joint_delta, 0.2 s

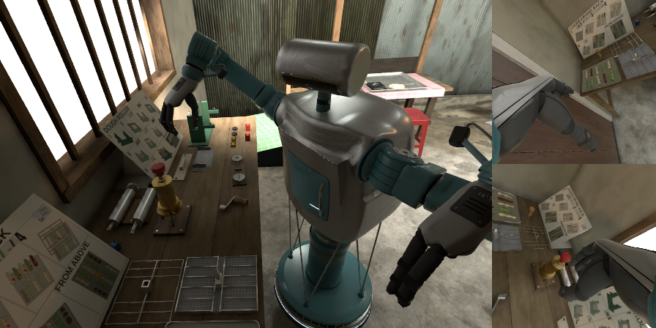R joints 152 49 -97 114 100 -83 56, 478 -183 312, 0 0 -100, 99 16 0, 49, tips 15 15 124, 21 78 125, 4 79 125. L joints -61 82 135 120 104 -108 25, 328 440 306, 0 0 -100, -100 0 0, 96, tips 15 12 123, 21 -106 124, 4 -106 125. Torso joints 186. Base. Camera 631 523 642, -36 -74 -56, -88 47 -6

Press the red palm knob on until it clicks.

done
